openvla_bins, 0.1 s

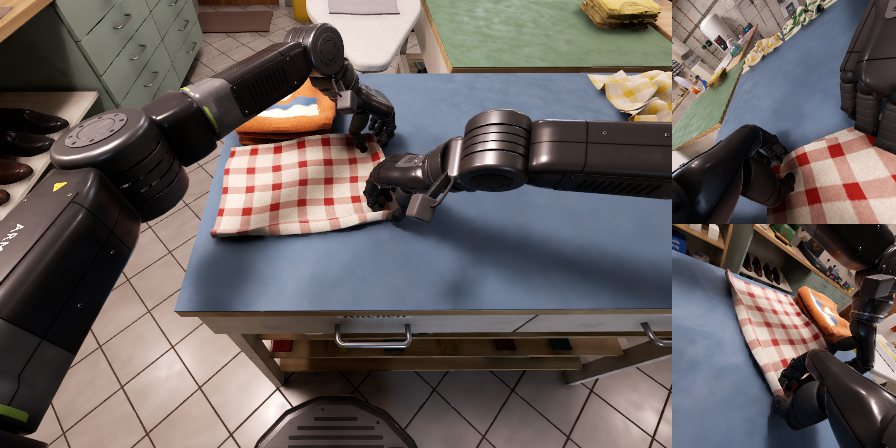R 87 -20 547, -1 57 82, -71 -58 39, 14, tips 17 37 122, 21 64 124, 4 67 124, -13 64 122, -28 67 109. L 68 -157 645, -1 58 81, -95 25 -19, 15, tips 16 -35 122, 21 -63 124, 4 -67 124, -13 -64 122, -27 -67 109. Base. Head 0 49. Camera 1307, 0 -58 -81

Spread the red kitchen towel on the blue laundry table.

127 128 128 128 128 128 24 128 128 128 128 128 128 128 128 128 128 128 128 128 128 128 128 128 128 128 128 128 25 128 127 128 128 128 128 128 128 128 128 128 128 128 128 128 128 128 128 128 128
